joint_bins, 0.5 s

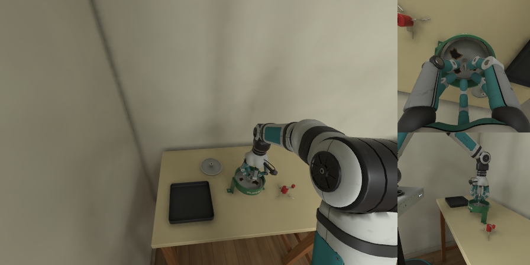R joints -14 23 102 0 55 -65, 574 129 145, 0 -1 -100, 19 98 -1, 35, tips 0 -26 146, 24 -8 146, 15 20 146, -15 20 146, -24 -8 146. Torso joints 683. Base. Camera 24 216 782, 74 26 -62, 33 -95 0

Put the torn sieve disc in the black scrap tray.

126 141 133 128 110 130 59 128 128 128 128 128 128 128 128 128 128 128 128 128 128 128 128 128 128 128
